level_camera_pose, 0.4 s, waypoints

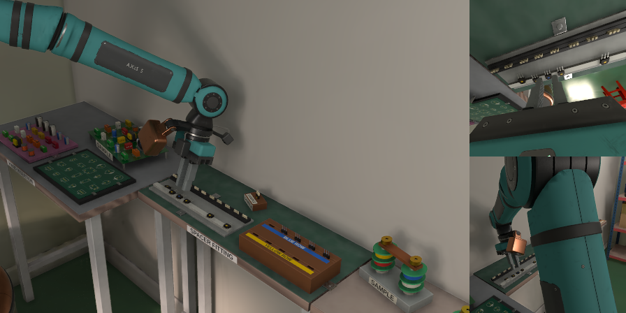R -121 717 1232, -27 94 -21, 62 0 -79, 18. Base. Camera 764, 0 46 89, 100 -1 0
R470679558473594479562500421018 B500500500

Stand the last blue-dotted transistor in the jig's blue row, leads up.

R470685557
